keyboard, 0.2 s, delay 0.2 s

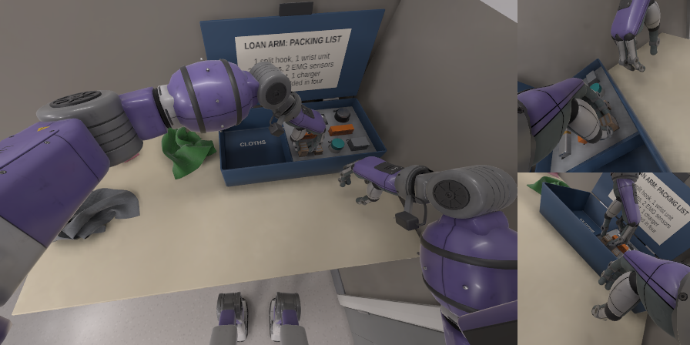R 235 444 203, 0 100 1, -43 0 90, 38, tips 15 20 125, 24 74 125, 6 73 126, -10 40 66. L 125 435 333, 0 100 0, -99 1 -15, 17, tips 15 -32 124, 23 -64 125, 6 -64 125, -10 -42 56. Base. Head 0 60. Camera 1287, 0 87 50, 100 0 0

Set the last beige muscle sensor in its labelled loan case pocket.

L> f2 x15
